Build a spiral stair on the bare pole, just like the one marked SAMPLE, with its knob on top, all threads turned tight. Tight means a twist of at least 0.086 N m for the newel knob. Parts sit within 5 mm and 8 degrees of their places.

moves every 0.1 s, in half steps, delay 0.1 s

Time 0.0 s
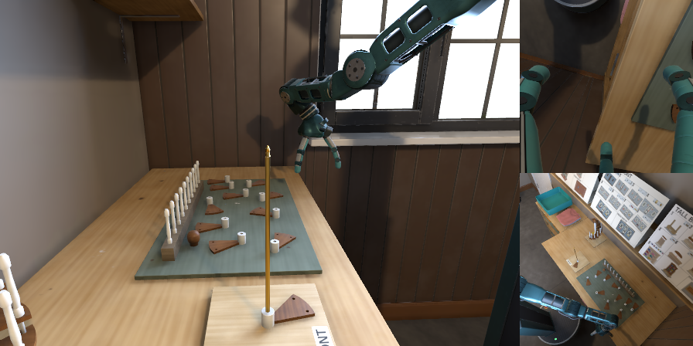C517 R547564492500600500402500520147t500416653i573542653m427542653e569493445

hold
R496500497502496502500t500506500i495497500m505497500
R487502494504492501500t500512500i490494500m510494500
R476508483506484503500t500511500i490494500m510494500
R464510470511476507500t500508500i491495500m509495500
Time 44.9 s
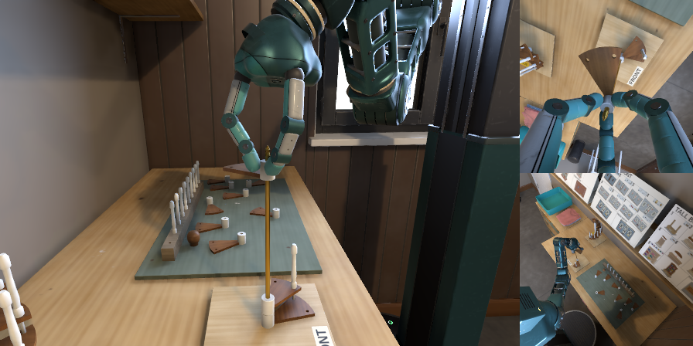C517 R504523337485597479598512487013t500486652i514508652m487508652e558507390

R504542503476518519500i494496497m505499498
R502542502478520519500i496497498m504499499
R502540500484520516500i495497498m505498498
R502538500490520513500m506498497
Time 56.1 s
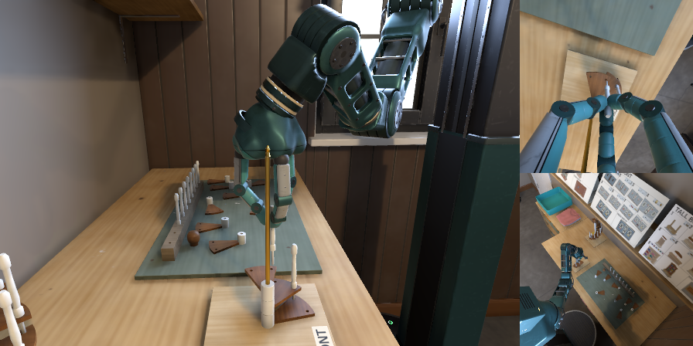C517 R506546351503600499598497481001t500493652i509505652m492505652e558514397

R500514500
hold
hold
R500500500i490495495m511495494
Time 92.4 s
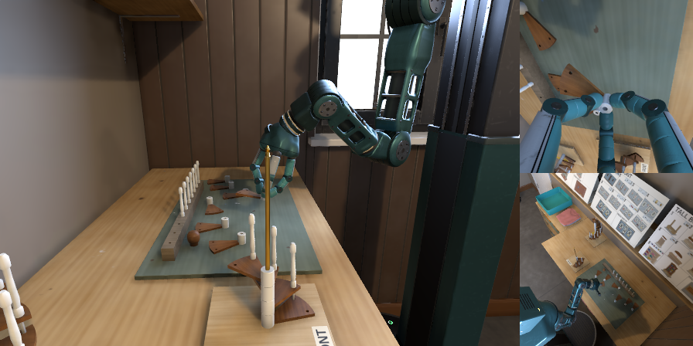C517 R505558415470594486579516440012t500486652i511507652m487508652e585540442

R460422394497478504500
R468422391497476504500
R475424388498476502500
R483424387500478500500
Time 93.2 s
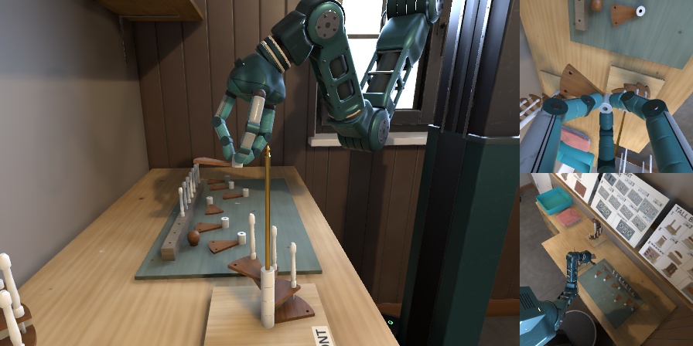C517 R494526368475594476594517469012t500486652i511507652m487508652e557522409

R527434398511476491500i487494493
R533444409513478490500i487494493
R533460425511480493500i487494493
R529476444509484493500i487495493
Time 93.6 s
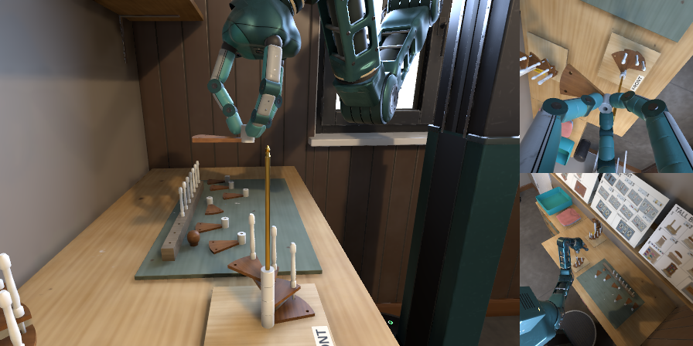C517 R500512345485597480598513488012t500486652i511507652m487508652e553505392

R520494465507490493500i487495493
R512508482503494496500i487495493
Ri487495493
R502504500500500500500i487495493
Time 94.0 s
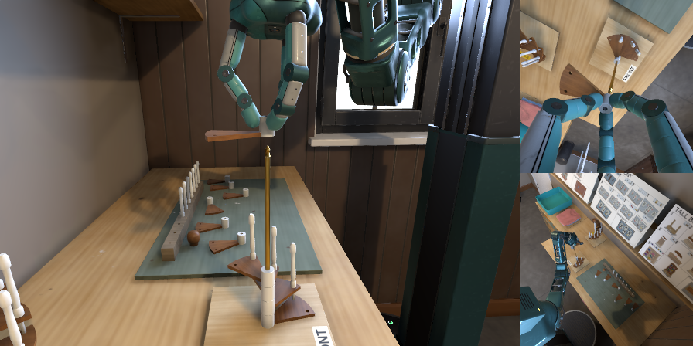C517 R504509337491598485600509497012t500486652i512507652m487508652e554498386

R500500500i487495493
Ri487495493
Rt500508496i488496494m512493493
R498508502500500502500t500506497i490497495m510494495
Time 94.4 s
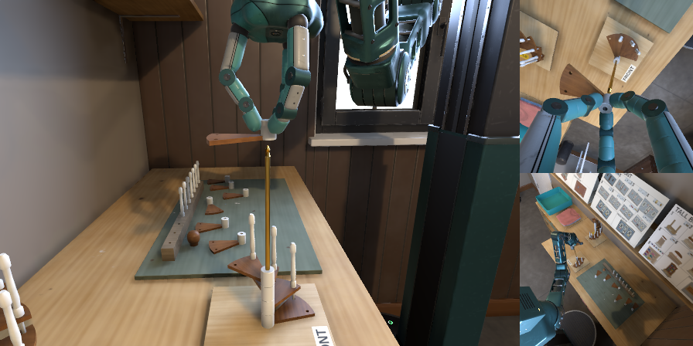C517 R505510337491598485600509497012t500486652i512507652m487508652e554499386

R498516502t500505498i492498496m509495496
R500522502i493498497m508495496
R500522500t500504498i493498497m507496496
R500514500i494499497
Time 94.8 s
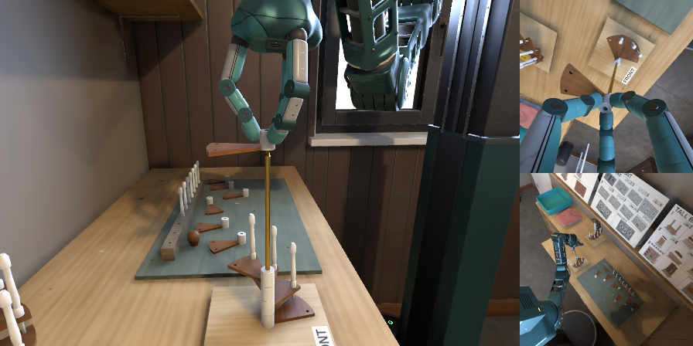C517 R504513337490598485599510497013t500485652i512507652m486508652e555501387

R500506500i494499498m506496497
Rt500503498i494499497
Rt500503499i494499498
R500500500i494499498m506496497
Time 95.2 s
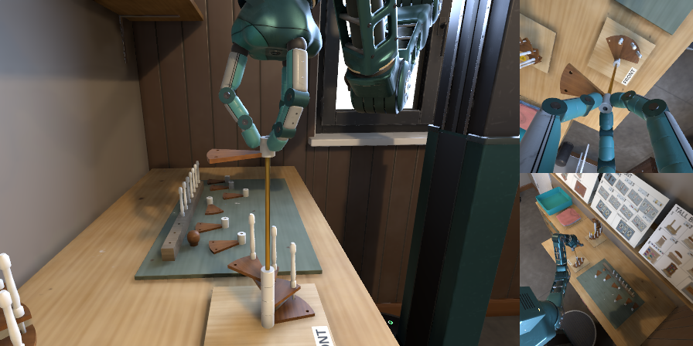C517 R504515337490598485599510497013t500485652i512507652m486508652e556502387

R500510500498500502500i495499498m506496497
R500524500495502505500i495499498
R502538502487508508500i495499498m505497498
R502546502481514511500i494499498
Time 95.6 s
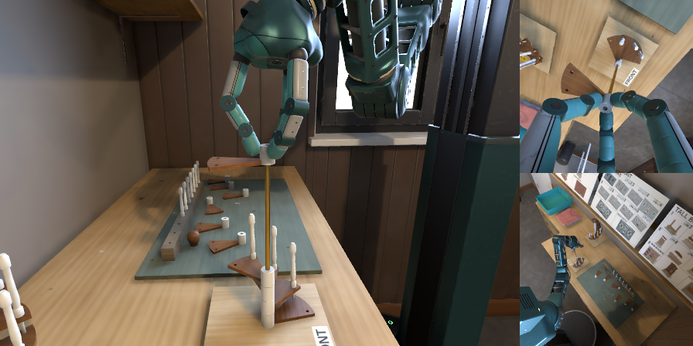C517 R504518337488598483599512495013t500485652i513507652m486508652e557504389

R502548502478518515500i494499498
R502546502476520517500i494499498m507496497
R504546501478522517500i494499498
R502546500482524516500i495499498m506496497
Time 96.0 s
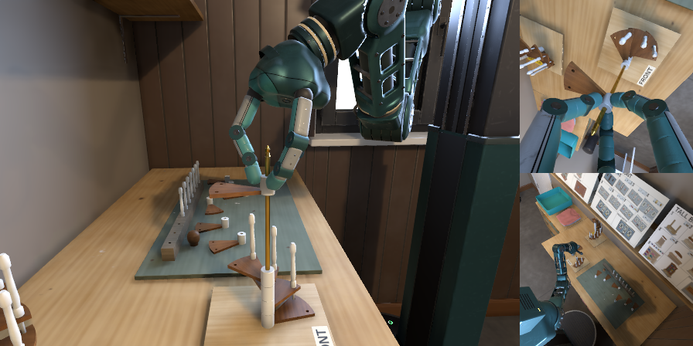C517 R505528337474592470596520479014t500485652i512507652m486508652e563516396

R502544498486524514500i495499498
R502542498489524509500i495499498
R502546498495526505500i494499498
R499554496500528502500i494499498
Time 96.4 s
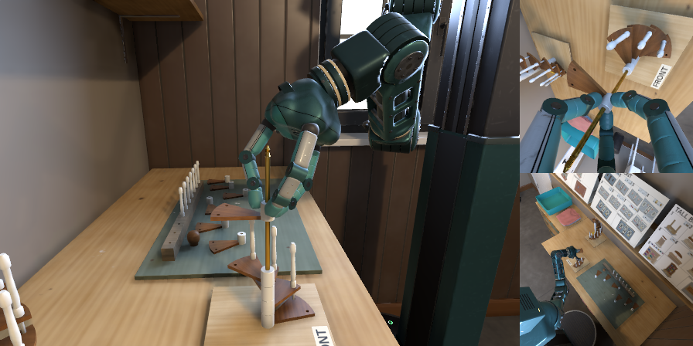C517 R505536338460586467588526460014t500485652i513508652m486508653e570523401

R499560496502526500500i494499498
R499558496500522500500i494499498
R500548498498514500500i494499498
R498534498500506500500i494499498
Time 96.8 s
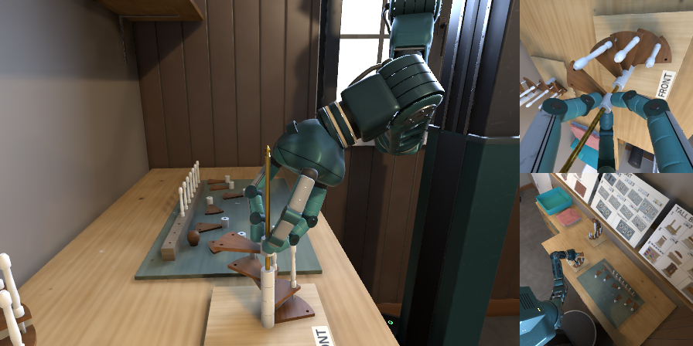C517 R505549337455586475580526446014t500485652i513508652m486508653e572523399

R498526498500502500500i494499498
R498518498i494499498
R498512498i494499498
R498506498i494499498
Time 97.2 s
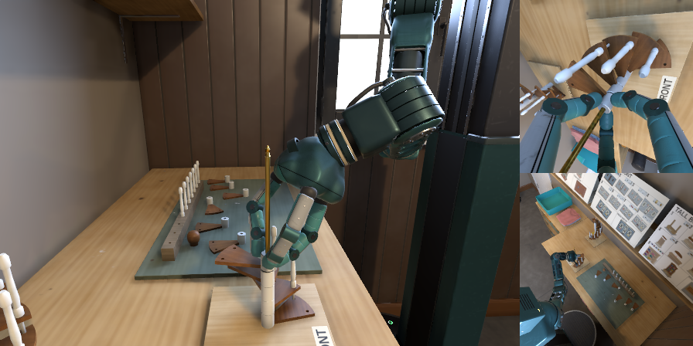C517 R505553337454586476579526444014t500485652i513508652m486508653e573523400

Ri494499498
Ri494499498
Rt500502499i496500499m505497498
Rt500501499i499500499m502499499
Rt500499500i501500500m499500500
Rt500499500i501501500m499501500
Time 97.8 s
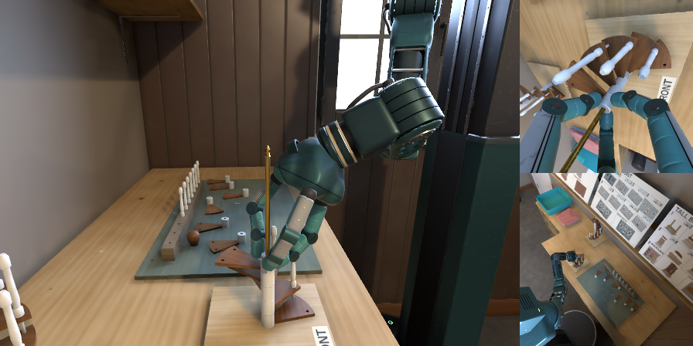C517 R505554337454586476579526444015t500484652i513508652m486508653e573523400

Rt500498500i502501500m498501500
Rt500497500i502501500m498501500
Rt500494500i506503501m495503500
Ri507504501
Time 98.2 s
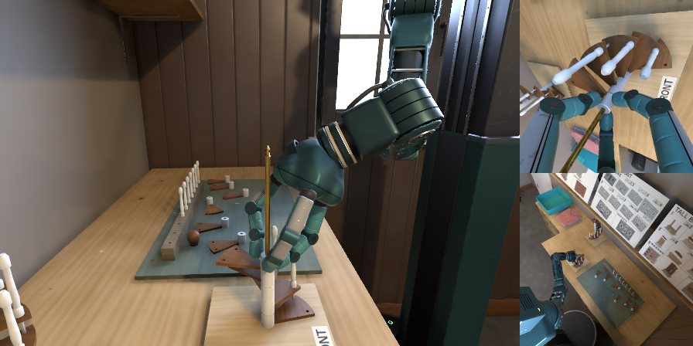C517 R505554337454586475579526444019t500482652i515508652m484509653e573523400

hold
Ri502501500
Rt500499500
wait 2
R511494507
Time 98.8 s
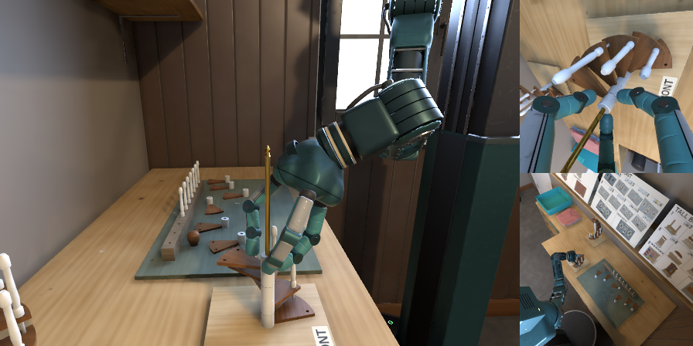C517 R505554337454586475579526444031t500476653i521512652m479512653e573523400

R522486511
R530480516
R533474522t500503500i498499500m503498500
R523466525496498501500t500505500i496498500m505497500
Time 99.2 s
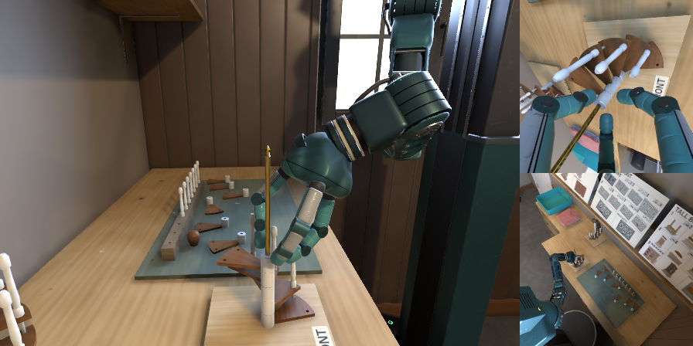C517 R509551339454585475579526444031t500476653i521512652m479512653e575525402

R506458531492496501500t500505500i496498500
R491450552490494499500t500502499i497498499m504498498
R479446571490490499500t500505498i494496497m507496497
R473454586494488501500t500501500i499499500m499500500
